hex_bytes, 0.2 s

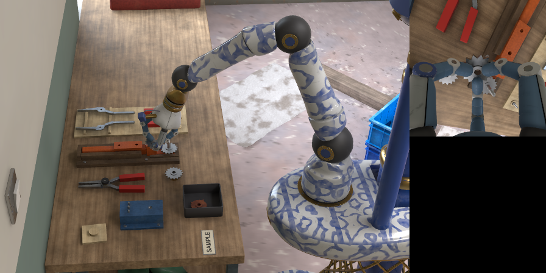R -136 1268 1553, -37 93 1, -3 -2 100, 15, tips 0 -17 132, 14 7 133, -13 7 133. Base. Camera 1375, 1 62 78, 100 -1 0

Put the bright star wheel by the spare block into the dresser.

7119978197E85FCAC5FEC800800800800800800800800800800800800
